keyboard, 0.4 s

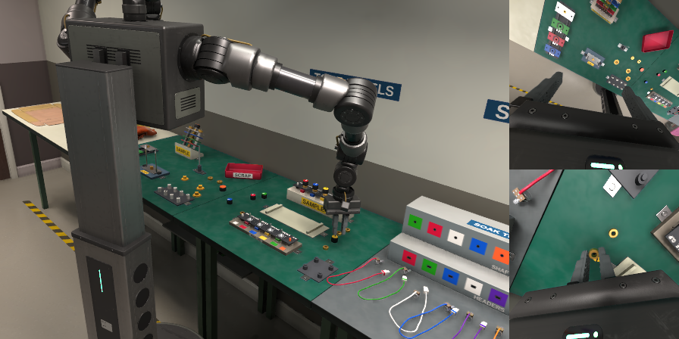R 304 718 1235, 1 100 0, -99 1 -11, 18. L -430 257 1892, 0 100 0, 88 0 -47, 110. Base. Camera 778, 1 38 93, 100 -3 0

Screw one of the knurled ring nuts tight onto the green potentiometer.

R> a89 r26 w3 q24 x18
